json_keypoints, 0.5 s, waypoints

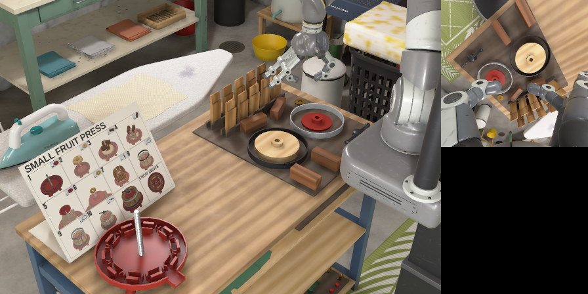R 514 -183 271, 0 2 -100, 59 81 2, 48, tips 0 -37 159, 30 123 158, 0 34 161, -30 123 158. Base. Camera -435 1197 1266, 55 -57 -61, -72 -69 0
{"arm": {"points": [513.7, -185.1, 390.8, 493.8, -209.9, 270.3, 533.6, -155.1, 271.5], "thumb": [0.0, -36.7, 158.5], "index": [30.3, 123.4, 158.2], "middle": [0.0, 34.4, 160.7], "ring": [-30.3, 123.4, 158.2]}, "base": [0.0, 0.0, 0.000]}

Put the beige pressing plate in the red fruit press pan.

{"arm": {"points": [555.6, -114.5, 228.1, 532.5, -133.9, 107.1, 584.2, -89.6, 109.3], "thumb": [0.0, -37.5, 158.4], "index": [30.3, 126.0, 155.6], "middle": [0.0, 34.3, 160.8], "ring": [-30.3, 126.0, 155.6]}}
